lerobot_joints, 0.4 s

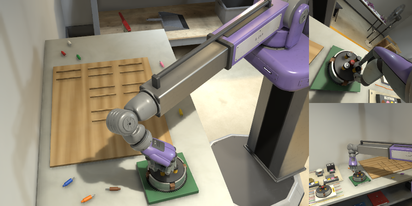R joints -19 86 280 29 -110 -128, 666 289 950, 1 1 -100, -87 49 0, 12, tips 15 26 122, 15 69 123, 6 36 87, -8 32 78, -18 32 70. Torso joints 705. Base. Camera 997 916 1847, -32 -67 -67, -90 43 0
{"j1.pos": -18.9, "j2.pos": 86.1, "j3.pos": 279.6, "j4.pos": 28.6, "j5.pos": -109.7, "j6.pos": -128.2, "grip.pos": 13, "thumb_x.pos": 15.0, "thumb_y.pos": 25.8, "thumb_z.pos": 121.9, "index_x.pos": 15.4, "index_y.pos": 69.0, "index_z.pos": 122.9, "middle_x.pos": 6.1, "middle_y.pos": 36.1, "middle_z.pos": 86.9, "ring_x.pos": -8.4, "ring_y.pos": 31.7, "ring_z.pos": 78.2, "little_x.pos": -18.2, "little_y.pos": 32.5, "little_z.pos": 70.1, "t1.pos": 704.8, "forward.pos": 0.0, "left.pos": 0.0, "turn_left.pos": 0.0}

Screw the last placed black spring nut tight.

{"j1.pos": -19.1, "j2.pos": 86.1, "j3.pos": 284.1, "j4.pos": 27.8, "j5.pos": -111.2, "j6.pos": -129.9, "grip.pos": 13, "thumb_x.pos": 14.9, "thumb_y.pos": 25.0, "thumb_z.pos": 122.0, "index_x.pos": 15.3, "index_y.pos": 69.0, "index_z.pos": 122.9, "middle_x.pos": 6.1, "middle_y.pos": 36.2, "middle_z.pos": 87.0, "ring_x.pos": -8.4, "ring_y.pos": 31.0, "ring_z.pos": 77.1, "little_x.pos": -18.1, "little_y.pos": 32.5, "little_z.pos": 70.3, "t1.pos": 704.8, "forward.pos": -0.1, "left.pos": 0.0, "turn_left.pos": 0.0}
